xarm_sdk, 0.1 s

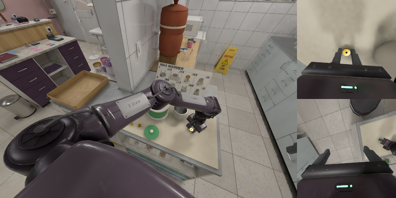R 459 -354 336, 0 0 -100, 0 100 0, 110. L 546 -35 24, 0 0 -100, 48 88 0, 30. Base. Head 34 48. Camera 123 41 690, 55 37 -74, 55 -83 0
right.set_servo_cartesian([458.5, -353.8, 335.7, -179.9, 0.0, -180.0])
right.set_gripper_position(850)
left.set_servo_cartesian([546.2, -35.4, 23.9, -179.9, -0.2, 151.4])
left.set_gripper_position(232)
base.move(0.0, 0.0, 0.0)
head.move(33.6, 48.0)

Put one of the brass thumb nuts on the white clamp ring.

right.set_servo_cartesian([458.4, -353.9, 335.7, -179.9, 0.0, -180.0])
left.set_servo_cartesian([546.2, -35.3, 23.9, -179.9, -0.2, 151.4])
left.set_gripper_position(96)
base.move(-0.1, -0.1, 0.0)
